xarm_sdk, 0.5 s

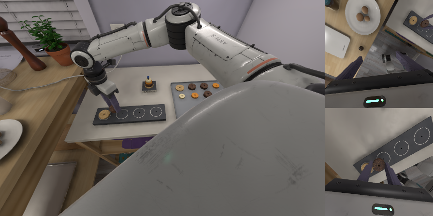R 534 -100 78, -1 0 -100, -98 -22 1, 46. L 428 241 318, 0 0 -100, 0 -100 0, 128. Base. Head -42 53. Camera 125 -50 517, 45 -40 -80, -67 -74 0
right.set_servo_cartesian([534.0, -100.2, 78.3, 179.5, 0.0, -77.5])
right.set_gripper_position(306)
left.set_servo_cartesian([427.7, 241.3, 317.8, -180.0, 0.0, 0.0])
left.set_gripper_position(850)
base.move(0.0, 0.0, 0.0)
head.move(-42.0, 53.0)

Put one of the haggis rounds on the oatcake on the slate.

right.set_servo_cartesian([571.7, -45.6, 67.2, 180.1, 0.0, -77.4])
right.set_gripper_position(296)
left.set_servo_cartesian([427.5, 241.4, 317.0, -180.1, 0.0, 0.1])
base.move(-0.1, 0.0, 0.0)
head.move(-41.9, 53.0)
